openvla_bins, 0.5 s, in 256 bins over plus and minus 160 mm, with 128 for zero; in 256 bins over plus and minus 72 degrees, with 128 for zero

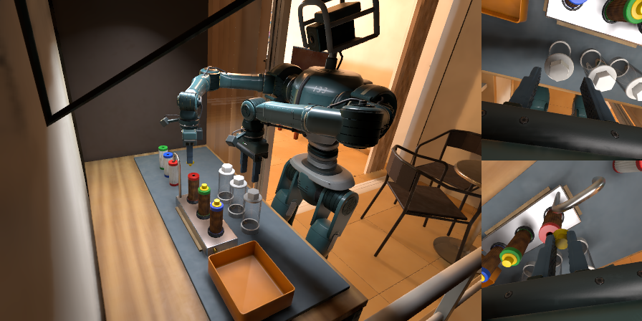R -184 -7 1020, -6 90 44, -18 -44 88, 16. L 27 41 890, -6 89 44, -52 -41 75, 56. Base. Camera 671, 7 -89 -44

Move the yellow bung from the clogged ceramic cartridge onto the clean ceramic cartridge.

74 91 198 128 128 128 1 49 113 171 128 128 128 131 128 128 128
